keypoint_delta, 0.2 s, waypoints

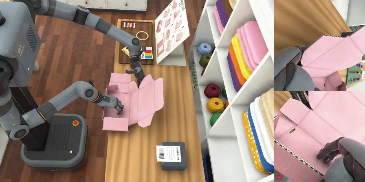R -81 1155 646, 5 100 1, 100 -5 -4, 74, tips 17 1 124, 28 91 125, 6 93 124, -16 87 121. L 43 1059 750, -36 -9 -93, -60 -74 30, 96, tips 17 34 108, 31 -127 109, 6 -128 110, -20 -127 107. Base. Camera 1991, 4 83 55, 100 -5 0

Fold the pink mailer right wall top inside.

R501507499491498498500501500t500499500i500500500m500499501r500500500 L447491503475572496532507502t500500500i500500500m500501499r500500500 B500500500
